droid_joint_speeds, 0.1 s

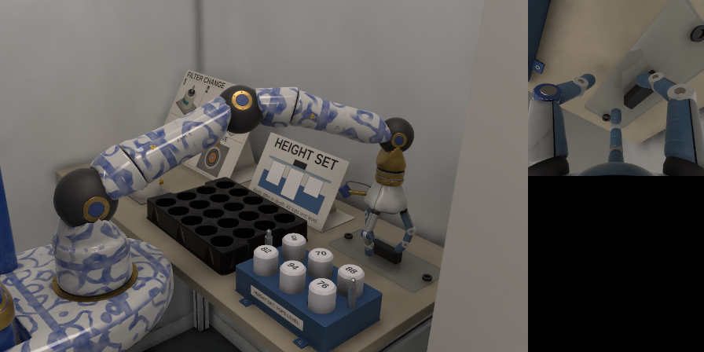R joints 8 64 -45 54 39 78 -48, 599 -274 63, -6 0 -100, 100 8 -6, 65, tips 0 -41 146, 35 20 146, -35 20 146. Torso joints 530. Base. Camera -319 -881 673, 63 68 -39, 74 -67 2

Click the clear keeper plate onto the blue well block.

[0.00, -0.01, 0.00, 0.01, 0.00, 0.00, 0.00, 0.54, 0.000, 0.000, 0.000, 0.000, 0.000, 0.000, 0.000, 0.000, 0.000, 0.000, 0.000, 0.000, 0.00]
